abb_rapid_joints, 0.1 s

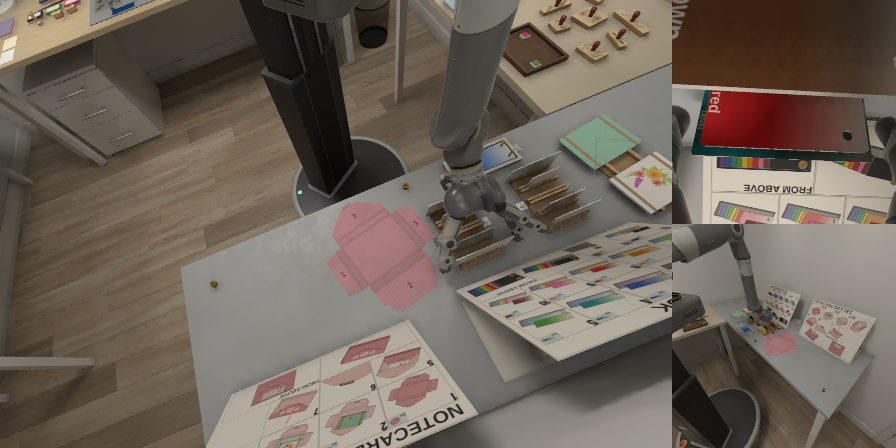R joints 21 64 -2 112 23 -41 -79, 611 -262 842, 54 -36 -77, 55 83 0, 152, tips 0 -89 176, 30 125 157, 0 87 178, -30 124 158. Torso joints 925. Base. Camera 562 -574 1516, -35 26 -90, 81 57 -16
MoveAbsJ [20.6,64.2,-1.5,111.5,22.6,-41.4,-78.6], vmax, fine, tool0;
g_MoveTo 152.0;
Set_thumb [0.0,-88.7,175.9];
Set_index [30.3,124.7,156.8];
Set_middle [0.0,86.7,178.0];
Set_ring [-30.3,123.7,158.0];
Set_torso [924.7];
Set_base [0.0,0.0,0.0];

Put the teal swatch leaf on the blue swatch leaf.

g_MoveTo 150.6;
Set_thumb [0.0,-86.7,175.9];
Set_index [30.3,124.5,157.0];
Set_middle [0.0,84.6,178.0];
Set_ring [-30.3,125.6,156.1];
Set_base [0.2,0.0,0.0];
